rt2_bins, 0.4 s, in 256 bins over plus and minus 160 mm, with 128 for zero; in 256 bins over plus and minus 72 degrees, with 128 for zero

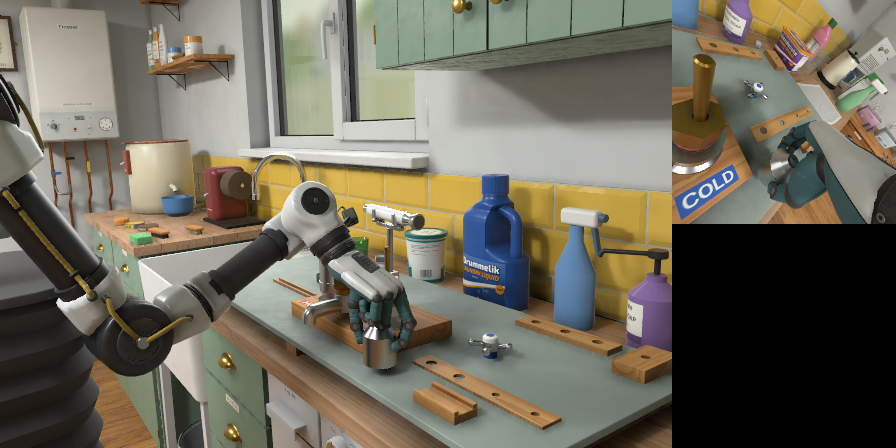R 488 -335 90, 0 0 -100, 38 -93 0, 44, tips 15 16 124, 24 75 126, 6 76 125, -10 40 61, -21 39 55. Base. Camera -80 -934 416, 63 76 -18, 77 -64 -4

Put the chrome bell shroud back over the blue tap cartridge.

0 132 131 188 128 128 136 178 128 128 128 128 128 128 128 128 128 128 128 127 127 129 126 128 128 128
